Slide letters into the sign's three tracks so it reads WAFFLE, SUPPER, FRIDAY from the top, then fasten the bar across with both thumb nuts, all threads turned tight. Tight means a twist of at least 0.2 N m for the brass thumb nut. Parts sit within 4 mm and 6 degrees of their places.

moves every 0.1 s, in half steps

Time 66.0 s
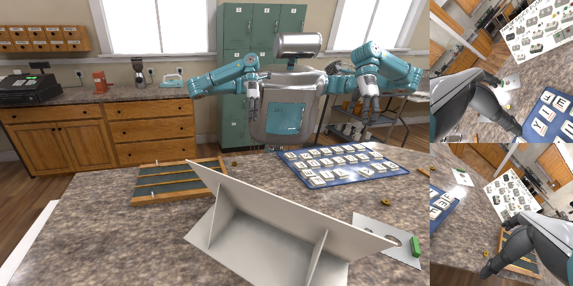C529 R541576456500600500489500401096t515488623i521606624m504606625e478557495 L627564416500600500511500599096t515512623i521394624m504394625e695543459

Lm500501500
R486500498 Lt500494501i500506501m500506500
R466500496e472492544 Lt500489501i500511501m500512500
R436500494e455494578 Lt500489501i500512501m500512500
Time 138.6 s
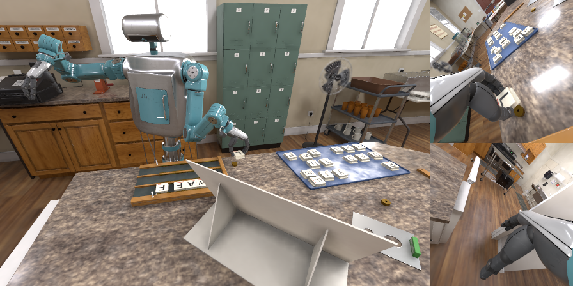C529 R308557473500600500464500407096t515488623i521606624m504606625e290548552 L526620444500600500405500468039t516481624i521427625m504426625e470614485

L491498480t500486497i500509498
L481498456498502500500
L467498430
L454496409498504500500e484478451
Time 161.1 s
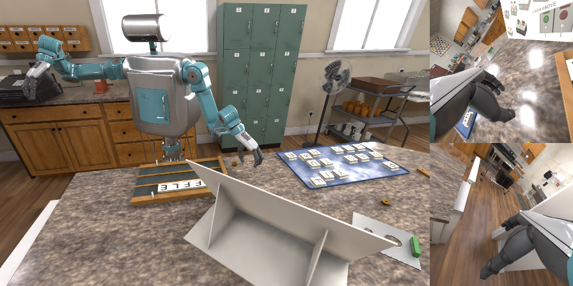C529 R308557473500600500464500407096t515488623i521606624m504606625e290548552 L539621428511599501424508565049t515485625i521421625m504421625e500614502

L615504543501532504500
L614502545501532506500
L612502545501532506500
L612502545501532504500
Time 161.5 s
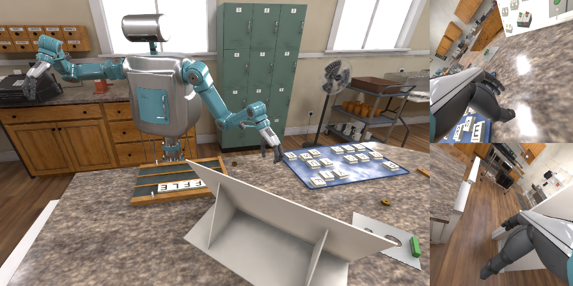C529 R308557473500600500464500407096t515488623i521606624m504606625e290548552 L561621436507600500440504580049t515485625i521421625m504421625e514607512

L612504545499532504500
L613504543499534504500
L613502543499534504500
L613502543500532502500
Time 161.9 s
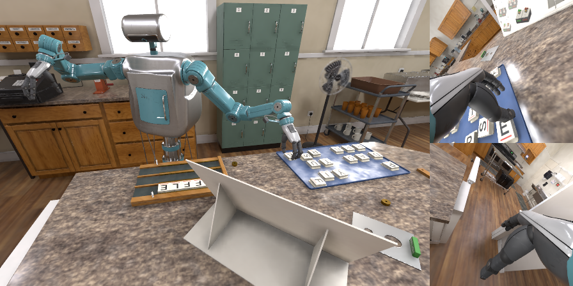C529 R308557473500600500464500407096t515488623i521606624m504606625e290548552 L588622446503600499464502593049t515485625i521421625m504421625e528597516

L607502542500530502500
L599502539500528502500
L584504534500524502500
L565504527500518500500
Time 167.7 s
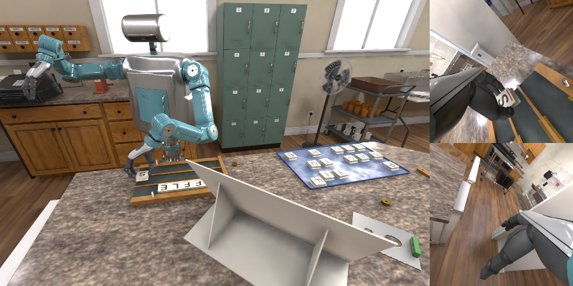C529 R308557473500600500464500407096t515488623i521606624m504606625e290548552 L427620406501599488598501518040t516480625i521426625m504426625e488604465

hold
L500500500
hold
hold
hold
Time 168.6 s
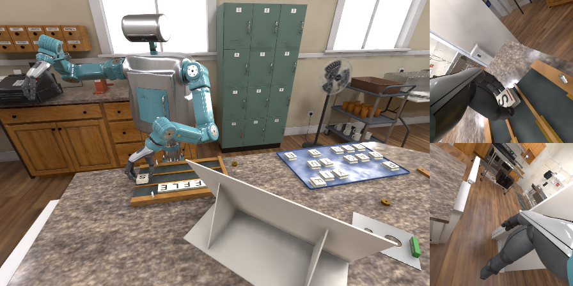C529 R308557473500600500464500407096t515488623i521606624m504606625e290548552 L427624407500599485599502517040t516480625i521426625m504426625e489605467

L503514509
L502506512502502500500
L507504507512500504500
L514508500521500506500
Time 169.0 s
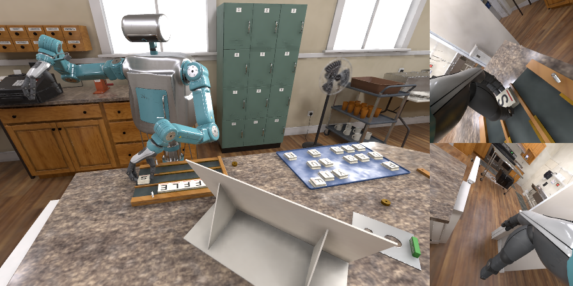C529 R308557473500600500464500407096t515488623i521606624m504606625e290548552 L427626408499599488599503517040t515480624i521426625m504426625e490606468

L520508499518500503500
L526506500510500502500i500508499m500505499
L534504504
L540502505502500498500t501491499i500506499m500504499
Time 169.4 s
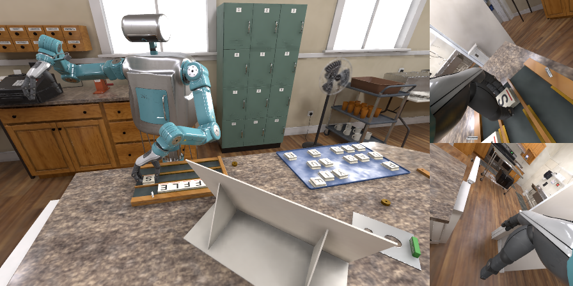C529 R308557473500600500464500407096t515488623i521606624m504606625e290548552 L433627408497600497598503517040t516480624i521426625m504426625e492605467

L544502505505500497500t500497500i500502500m500501500
L543500507507498495500t500501500i500499500m500499500e519498505
L541500507t500501500i500498500m500498500e517498509
L534500506t500502500i500498500m500498500
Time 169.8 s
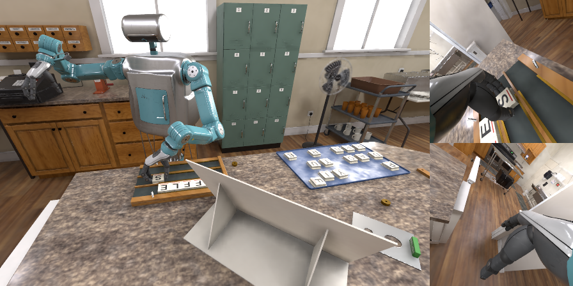C529 R308557473500600500464500407096t515488623i521606624m504606625e290548552 L442627410500600500598500518043t516482625i521424626m504424625e497604469

L526500504t500502500i500498500m500497500
L518500503t500504500i500497500m500496500
L508498501m500498500
hold
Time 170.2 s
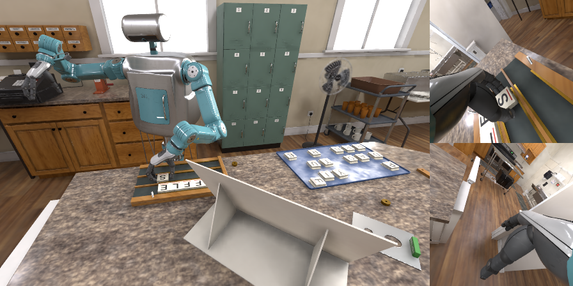C529 R308557473500600500464500407096t515488623i521606624m504606625e290547552 L446627411500600500598500518050t515485625i521421626m504421626e500604470

hold
hold
L500488500i500499500m500499500
L502474500
L517464505
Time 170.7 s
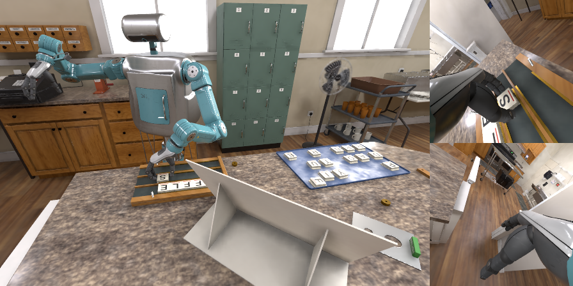C529 R308557473500600500464500407096t515488623i521606624m504606625e290547552 L446625411500600500598500518051t515486625i521421626m504420626e500603469

L538464512
L571478524500502500500
L598492532
L611500539e564494553
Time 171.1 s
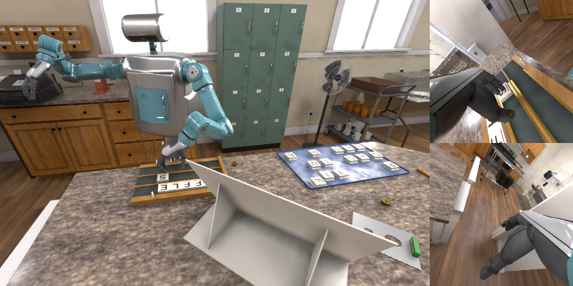C529 R308557473500600500464500407096t515488623i521606624m504606625e290547552 L460619415500600500598500517051t515486625i521420626m504420626e510601474

L615502539e564490557
L615504539502502498500e575472559
L615502537e570468558
L615502537e557468558
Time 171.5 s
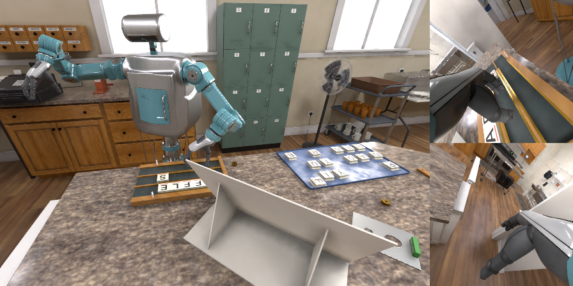C529 R308557473500600500464500407096t515488623i521606624m504606625e290548552 L485619423500600500599500516051t515486625i521420626m504420626e525597487

L615502537500502500500e555464558
L615502537e546466552
L615502539e543460548
L615502537502502498500e538460543
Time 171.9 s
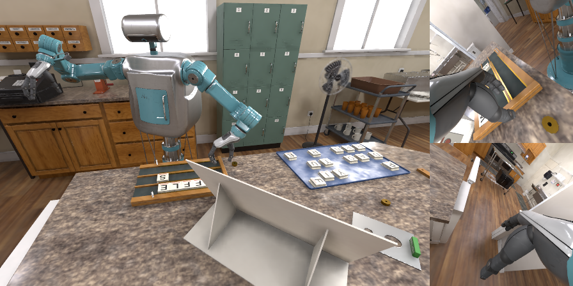C529 R308557473500600500464500407096t515488623i521606624m504606625e290548552 L507619430499600499599501516051t515486625i521420626m504420626e535590499

L615502537e539452537
L615502539e535450532
L615502539e532450526
L615502537500502498500e528452515
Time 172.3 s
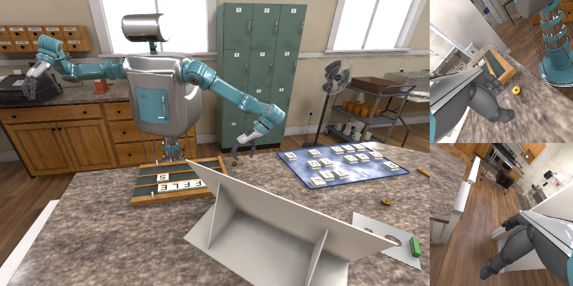C529 R308557473500600500464500407096t515488623i521606624m504606625e290547552 L535620439499600500599501515051t515486625i521420626m504420626e543580506

L612502537e525452506
L589502529e519462497
L562504520
L533502511
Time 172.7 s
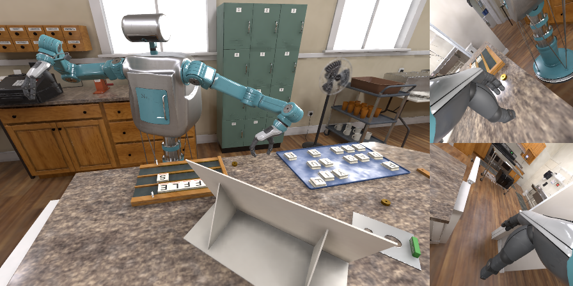C529 R308557473500600500464500407096t515488623i521606624m504606625e290548552 L554620445499600500599501514051t515486625i521420626m504420626e547572506

hold
hold
hold
B499503500
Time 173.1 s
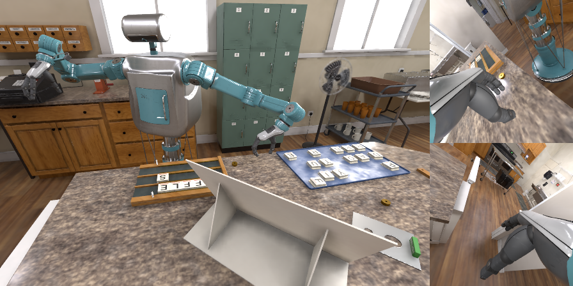C529 R308557473500600500464500407096t515488623i521606624m504606625e290548552 L556620445500600500599500514051t515486625i521420626m504420626e547572506

B497512500
B495525501
B492538501
B490548501
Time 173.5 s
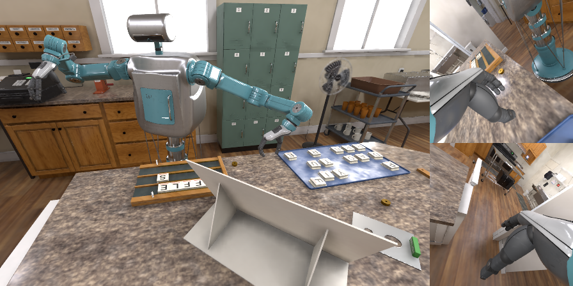C529 R318557471500600500464500407096t515488623i521606624m504606625e300548550 L565620444501600500599499514051t515486625i521420626m504420626e557572505

B488555502
B487558502
B487559501
B488556501
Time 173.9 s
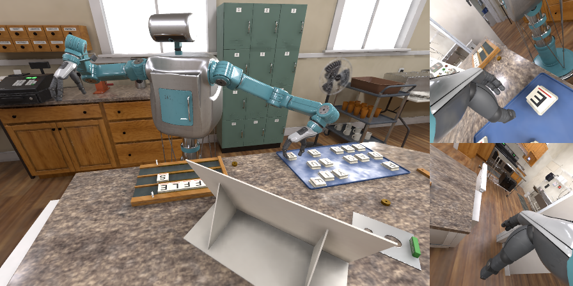C529 R344557467500600500465500407096t515488623i521606624m504606625e325548545 L592620441500600500599500515051t515486625i521420626m504420626e583572501

B490551502
B491542502
B493531501
B496519500
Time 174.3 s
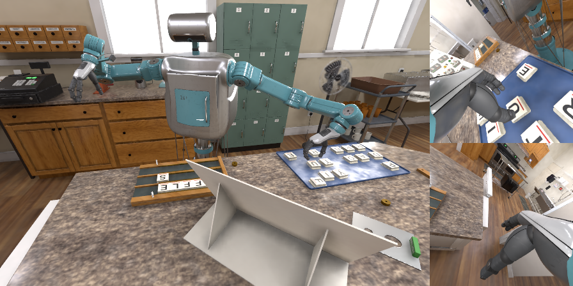C529 R365557463500600500465500406096t515488623i521606624m504606625e345548542 L612620438500600500599500515051t515486625i521420626m504420626e602572499

hold
hold
hold
hold
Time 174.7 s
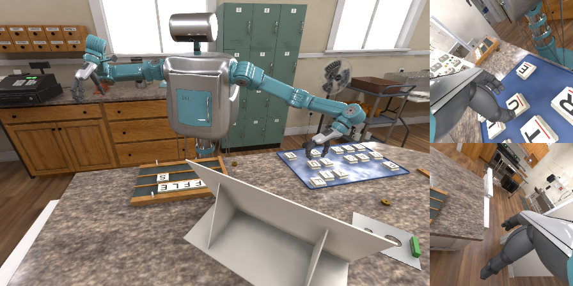C529 R365557463500600500465500406096t515488623i521606624m504606625e346548541 L613620438500600500599500515051t515486625i521420626m504420626e604572498

hold
hold
hold
hold
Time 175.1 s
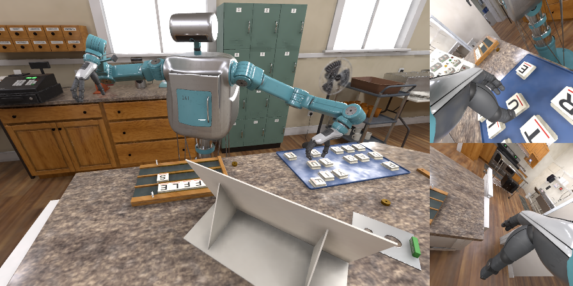C529 R365557463500600500465500406096t515488623i521606624m504606625e346548541 L613620438500600500599500515051t515486625i521420626m504420626e604572498

hold
L502506502500500502500
L501510504
L501512504500500502500
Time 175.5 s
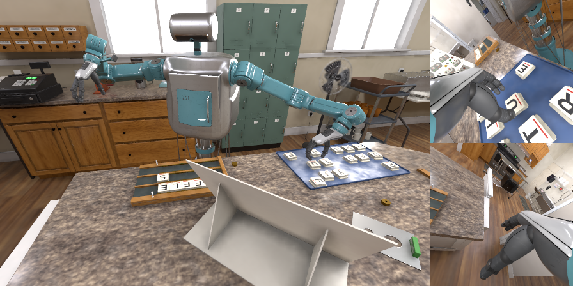C529 R366557463500600500465500406096t515488623i521606624m504606625e346548541 L614621438499600500599501515051t515486625i521420626m504420626e604572498

L501510504500498502500
L500506502
L500502502500500502500
hold
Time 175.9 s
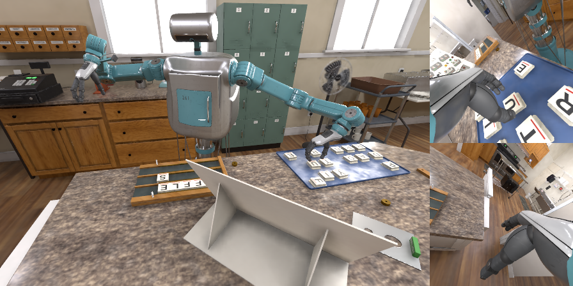C529 R366557463500600500465500406096t515488623i521606624m504606625e346548541 L614622439498600500599502516051t515486625i521420626m504420626e604573499

hold
hold
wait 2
L498514498500504500500
L499530496500506500500
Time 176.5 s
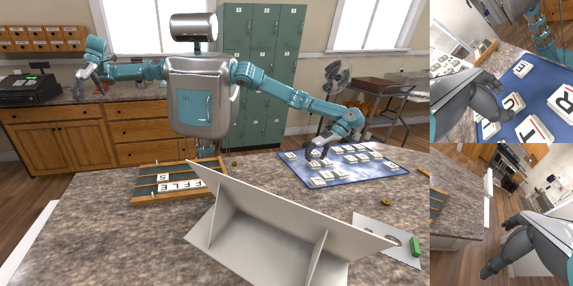C529 R366557463500600500465500406096t515488623i521606624m504606625e346548541 L614623439498600500599502514051t515486625i521420626m504420626e604573498

L499536496500506500500
L500532498t500497500i500503500m500503500
L500524500t500495500i500505500m500505500
L500516500t500495500i500505500m500505500
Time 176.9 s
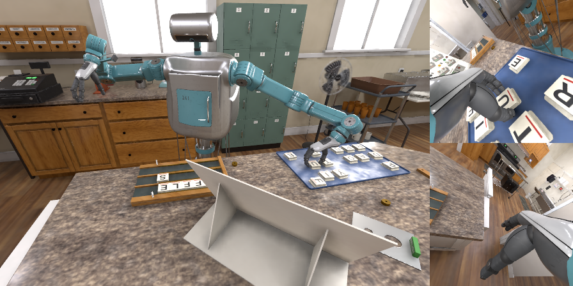C529 R366557463500600500465500406096t515488623i521606624m504606625e346548541 L614631438498600500599502512045t516483625i521424626m504423626e603574496

Lt500495500i500505500m500505500
L500502500t500494499i500505499m500502499
Lt501481496i500512497m500506498
L500500500t502470491i499518495m500509497
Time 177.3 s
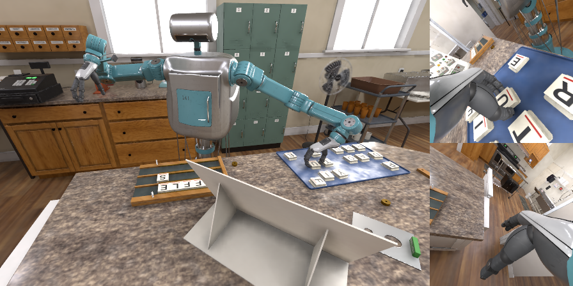C529 R366557463500600500465500406096t515488623i521606624m504606625e346548541 L614631438498600500599502512039t516481624i521427625m504426625e603575496

L500490500t502473493i499516496m500508498
L498476500t502476494m500509498
L488462498t501479495i500515497m500508498
L472456495t501481496i500512498m501506499
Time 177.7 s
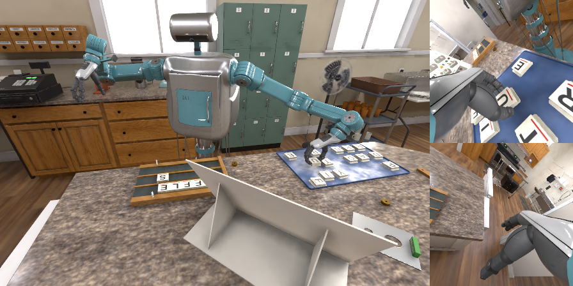C529 R366557463500600500465500406096t515488623i521606624m504606625e346548541 L612625438498600500599502512039t516480624i521427625m504426625e603574497

L439468490498498500500t501484497i500510498m501505499
L407484485t501487497i500509498m500505499e491518529
L389494482t500488498i500508499m500504499
L382496479498500502500t500489498i499507499
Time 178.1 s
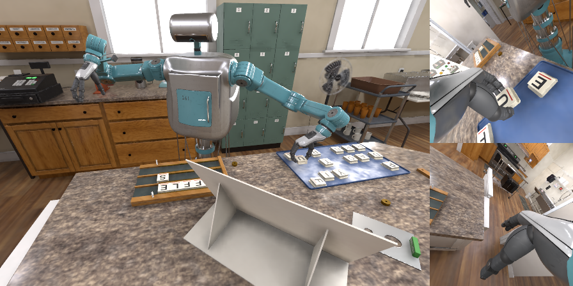C529 R366557463500600500465500406096t515488623i521606624m504606625e346548541 L595622435499600499599501512039t515481624i521427625m504426625e602577502

L380498476496498501500
L380498478t501488498
L380498478
L380498478498500502500
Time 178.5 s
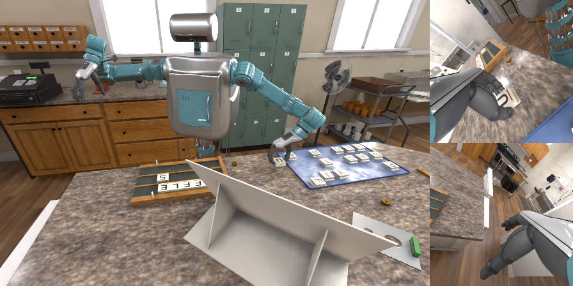C529 R366557463500600500465500406096t515488623i521606624m504606625e346548541 L566621430499600497599501513040t515481624i521426625m504426625e599581501

L380496478496498501500
L380496478
L380498478
L380498476496500501500
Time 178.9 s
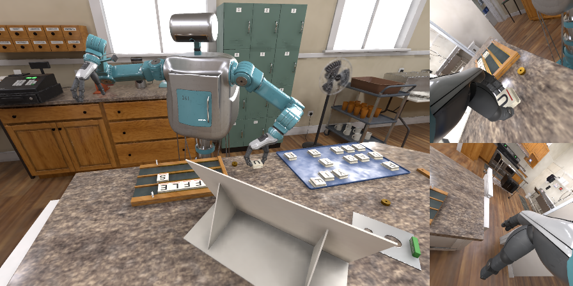C529 R366557463500600500465500406096t515488623i521606624m504606625e346548541 L544621427500600496599501514040t515481624i521426625m504426625e598583492

L380496476
L380496478496498501500
L382498479
L382498477e433544424
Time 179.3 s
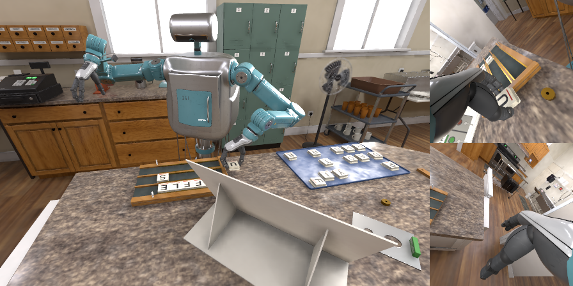C529 R366557463500600500465500406096t515488623i521606624m504606625e346548541 L515620422500600494599501515040t515481624i521426625m504426625e592585475

L380500476498500502500e414554431
L378500478496498501500e403552435
L380500478e398544441
L380500478
